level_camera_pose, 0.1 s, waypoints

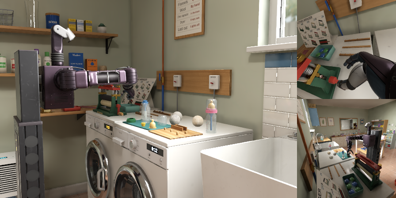R -161 158 1894, -57 57 58, 82 35 46, 43, tips 13 12 104, 20 67 106, 6 67 105, -8 33 55, -18 33 50. Base. Camera 1157, 0 9 100, 100 0 0
R460540723443557558582535546043t500500500i500500500m500500500r500500500l500500500 B500500500

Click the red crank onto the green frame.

done
